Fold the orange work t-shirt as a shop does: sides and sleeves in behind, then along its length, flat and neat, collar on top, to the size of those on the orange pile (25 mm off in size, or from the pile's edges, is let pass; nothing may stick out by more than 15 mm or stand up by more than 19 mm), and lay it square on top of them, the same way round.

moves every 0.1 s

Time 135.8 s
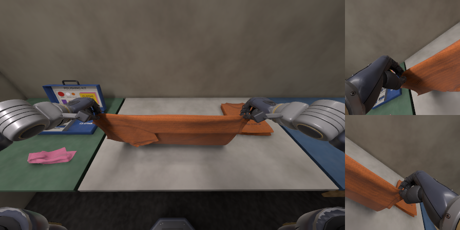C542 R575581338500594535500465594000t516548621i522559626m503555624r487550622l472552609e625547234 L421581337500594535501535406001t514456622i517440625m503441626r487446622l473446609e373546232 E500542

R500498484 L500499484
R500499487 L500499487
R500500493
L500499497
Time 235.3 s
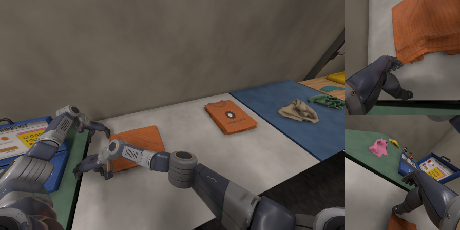C542 R397650305467594491409466476083t515498625i521596625m504596625r488597621l472595607e508596290 L382651359477595480427469439083t515502624i521404625m504404625r487404621l473406608e391589282 E500542

R498500495 L494499499
hold
hold
hold
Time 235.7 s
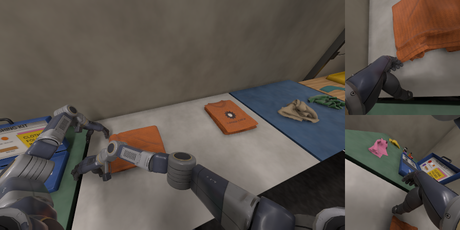C542 R397651304467594491409466476083t515498625i521596625m504596625r488597621l472595607e507596289 L380651359476595480427469439083t515502624i521404625m504404625r487404621l473406608e392588283 E500542

R502499498
R502498498i500499500 L501499498
R502495499500501500500 L502496498
R503492500500502499500t500499500r500499500l500501500 L502493499t500499500m500501500r500501500l500497499
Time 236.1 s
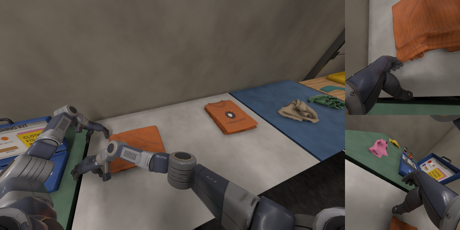C542 R397650304467594491409466477082t515498625i521595625m504596625r488597621l472595607e508596290 L380650359476595480427469440083t515502624i521404625m504404625r487404621l473406608e391588282 E500542

R504490500501503498500t500504500i500498500m500498500 L502490499
R503488499501504498500t500502500i500499500m500499500r500498500 L503489499i500501500
R503487500500504498500t500506500i500496500m500498500e506491509 L503488499m500501500
R504486500500504498500t500500499i500499500l500499500 L503488499t500499500i500502500m500502500r500501500l500501500
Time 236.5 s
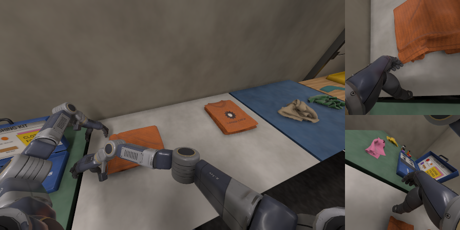C542 R398646304470595494407469481078t515501625i521593625m504594625r488595621l472596607e511594294 L381646359476595480427469440081t515501624i521405625m504405625r487405621l473404606e391587282 E500542

R505486500501504498500t500499500i500501500 L504487499e497493500
R505486499500505498500t500499500i500501500m500499500r500499500l500499501 L504486499t500499500r500502500l500501501
R506486500500505497500l500498501 L504485499t500499500
R506485501501505497500r500498500l500499501 L505485499t500498500i500502500m500501500r500502500l500501501
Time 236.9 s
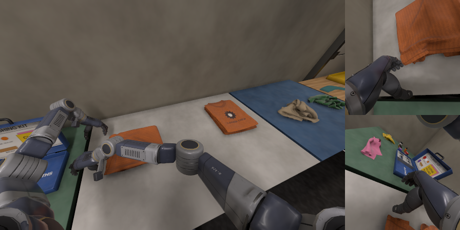C542 R399640305473596496405472488077t515501625i521593625m504593625r488594621l472594607e514589299 L382640359476595480427469439078t515500624i521406625m504406625r487406621l473405607e389584282 E500542

R506486501501506497500t500506500i500496500m500498500 L505486500
R507486501500506497500t500502500i500498500r500498500l500499500 L506487500t500498500i500503500r500502500l500502501
R508488501500506497500t500508500i500495500m500497500 L506488500i500501500m500502500r500501500
R509489502500507497500t500499500i500499500r500498500l500499501 L506490499t500498500i500502500m500501500r500502500
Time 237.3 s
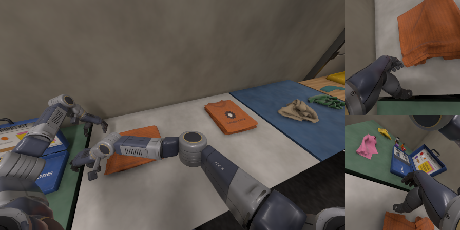C542 R402635306477597499403477496071t515505625i521590625m504591625r488592621l472592608e517584303 L384635360476595480427469439074t515498624i521409625m504408625r488408621l473407608e389583282 E500542

R510491502499510497500t500499500l500498501e505483508 L507492500t500499500m500502500r500501500
R511493502499514497500t500498500m500499500r500498500l501497501e505481508 L507494500t500498500m500501500r500502500l500501500
R512493502499516497500l500499500e504482507 L508496500501501499500m500502500r500501500
R513493503498516497500t500499500r500498500e504485506 L509497500i500501500m500501500r500501500l500501500
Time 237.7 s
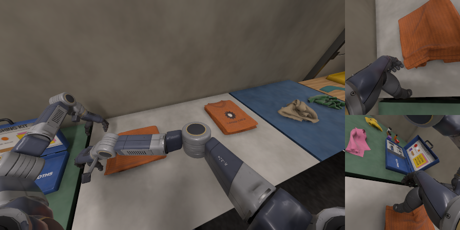C542 R407632308482598502403481515070t515505625i521589625m504590625r488590621l473590609e519576306 L387633360477595481426470440071t515496624i521410625m504409625r488410621l473408608e388583282 E500542

R515493503498517497500t500505500i500496500m500498500l500501500e505487505 L509496500m500502500r500501500l500502501
R517494504498517497500t500502500i500498500r499498500l500499501e504490504 L509496501500501499500t500498500i500502500m500500501r500502500l500501501
R518494505498517497500t500509500i500495500m500497500e506490504 L510496502m500502500
R519494505497518497500t500500499i500499500r500498500l500498501 L511497502500501499500i500502500m500501500r500502500l500501500
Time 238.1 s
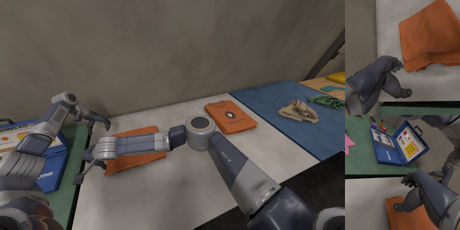C542 R413629310487599503409486539064t515508625i521586625m504587625r487588621l472590609e522571309 L390632361478596481425471440068t515495624i521412625m504410625r488411621l473409609e389583283 E500542

R520494505498519497500t500504500i500497500 L511496502i500501501m500502500
R520495505498518497500t500498500i500501500m500499500r500498500l500498500 L511496502500501499500t500498500i500502500m499500500l500501500
R521496505498518497500r500499500 L512497502i500501500m500502500r500501500l499497499
R521496506498518497500t500499500i501500500m500498500r500498500l499501499 L513497502500501499500t500498500i500502500m500503500r500502500l499499499
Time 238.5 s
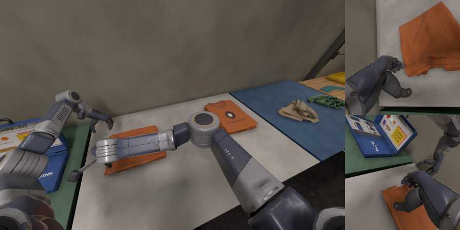C542 R422627313492600503423492563061t515509625i521585625m504586625r487586621l473587609e524569310 L395631363479596481424472442065t515493624i521414625m504412625r488413621l473414610e390583284 E500542

R521496507498518497500i500499500r500499500l500499500e500492501 L514497503t500494500i500503500m500502500l499498499
R521496507498518497500i500499500m499500500r500498500l500498500 L514497503500501499500t500498500i500502500m500502500r500502500l499499499
R521497506498519497500t500506500i500497500m500499500 L514497503l499498499
R520498506498519496500t500502500i500498500m500498500r500498500l500498500 L514498503501501499500t500500501i500501500m501500500r500502500l499498499
